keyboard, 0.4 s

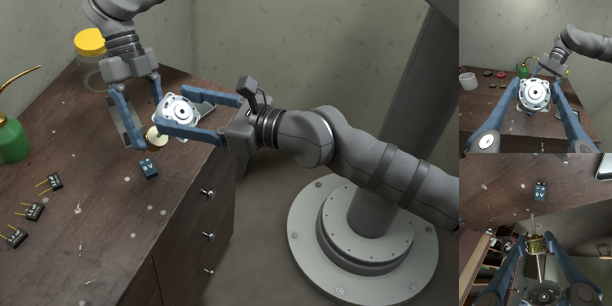R -133 746 608, 27 76 -59, 71 25 65, 42. L -75 637 580, -88 24 42, 44 3 90, 70. Camera 884, 2 79 61, 100 -2 0

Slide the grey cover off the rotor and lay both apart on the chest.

R> d4 f4 w10 i4 e1 j2 x9 L> a18 s13 k1 l2 x10
